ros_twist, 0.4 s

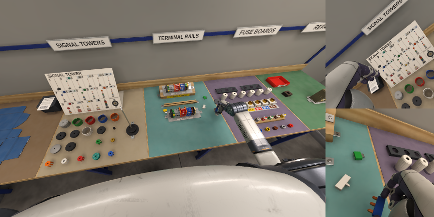R 510 -467 46, 11 14 -98, 84 -54 2, 19, tips 17 22 106, 17 69 108, 6 44 67, -10 41 60, -21 40 54. L 378 506 522, 0 0 -100, -100 0 0, 96, tips 15 12 123, 21 -106 124, 4 -106 125, -13 -107 122, -28 -104 102. Base. Head -9 54. Camera 122 -11 703, 58 -9 -81, -15 -99 0

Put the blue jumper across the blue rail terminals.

right_twist: {linear: {x: 0.005, y: 0.045, z: 0.038}, angular: {x: -0.36, y: 0.16, z: 0.59}}
right_gripper: {position: 0.016}
right_thumb: {thumb_x: 0.000, thumb_y: 0.000, thumb_z: 0.000}
right_index: {index_x: 0.000, index_y: 0.000, index_z: 0.000}
right_middle: {middle_x: 0.000, middle_y: 0.000, middle_z: 0.000}
right_ring: {ring_x: 0.000, ring_y: 0.000, ring_z: 0.000}
right_little: {little_x: 0.000, little_y: 0.000, little_z: 0.000}
left_twist: {linear: {x: 0.000, y: 0.000, z: 0.000}, angular: {x: 0.00, y: 0.00, z: 0.00}}
left_gripper: {position: 0.096}
left_thumb: {thumb_x: 0.000, thumb_y: 0.000, thumb_z: 0.000}
left_index: {index_x: 0.000, index_y: 0.000, index_z: 0.000}
left_middle: {middle_x: 0.000, middle_y: 0.000, middle_z: 0.000}
left_ring: {ring_x: 0.000, ring_y: 0.000, ring_z: 0.000}
left_little: {little_x: 0.000, little_y: 0.000, little_z: 0.000}
cmd_vel: {linear: {x: 0.000, y: 0.000}, angular: {z: 0.000}}
head: {pan: 0.00, tilt: 0.00}
